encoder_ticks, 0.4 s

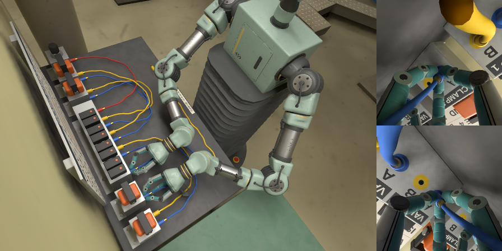R joints 58 -3 -92 74 13 -90 13, 646 102 52, 94 3 -34, -14 95 -29, 9, tips 0 -12 146, 11 7 146, -10 7 146. L joints 34 38 -56 101 1 -61 -19, 646 215 50, 94 -3 -34, 13 95 29, 8, tips 0 12 146, 10 -5 146, -11 -8 146. Torso joints 416. Base. Camera 731 379 962, -36 -33 -87, -83 53 15
2703,2019,996,2891,2201,1024,2199,9,0,-12,146,11,7,146,-10,7,146,2435,2475,1406,3202,2055,1355,1828,8,0,12,146,10,-5,146,-11,-8,146,416,0,0,2048

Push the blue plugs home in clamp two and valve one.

2702,2023,997,2899,2202,1020,2198,0,0,-2,140,-2,-1,137,4,-2,136,2434,2477,1405,3205,2057,1355,1827,0,0,3,140,-3,2,136,3,2,136,416,0,0,2048
